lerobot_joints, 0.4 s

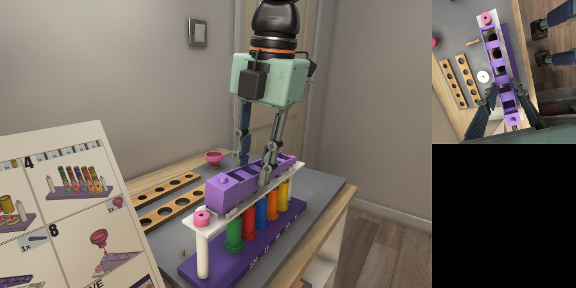R joints -14 6 2 128 -6 39 -71, 403 86 173, 13 -2 -99, -99 -1 -13, 35. Torso joints 342. Base. Camera 193 414 345, 64 -70 -32, -74 -67 -1
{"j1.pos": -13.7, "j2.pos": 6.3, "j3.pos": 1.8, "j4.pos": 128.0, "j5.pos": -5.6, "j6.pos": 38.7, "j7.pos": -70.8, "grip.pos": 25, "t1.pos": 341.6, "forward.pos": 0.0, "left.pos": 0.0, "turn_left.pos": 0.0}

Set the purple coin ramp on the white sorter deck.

{"j1.pos": -13.2, "j2.pos": 6.2, "j3.pos": 2.0, "j4.pos": 128.5, "j5.pos": -4.2, "j6.pos": 37.7, "j7.pos": -72.4, "grip.pos": 21, "t1.pos": 341.6, "forward.pos": 0.1, "left.pos": 0.0, "turn_left.pos": 0.0}
